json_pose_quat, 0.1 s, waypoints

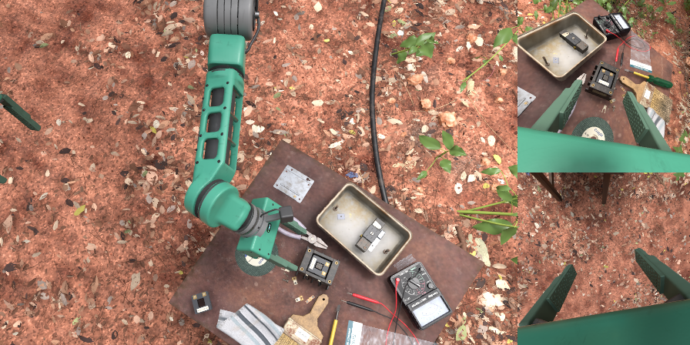R 215 -240 295, 24 14 -96, 82 -55 12, 104. L 516 219 109, 46 57 -67, 83 -54 11, 71. Base. Camera 597 112 943, -31 9 -95, 29 96 0
{"right": {"position": [0.215, -0.240, 0.295], "rotation": [0.005, -0.870, -0.473, -0.138], "gripper": 0.104}, "left": {"position": [0.516, 0.219, 0.109], "rotation": [0.147, -0.794, -0.454, -0.376], "gripper": 0.071}, "base": [0.000, 0.000, 0.000]}

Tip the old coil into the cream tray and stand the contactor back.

{"left": {"position": [0.523, 0.219, 0.084], "rotation": [0.178, -0.822, -0.368, -0.397]}}
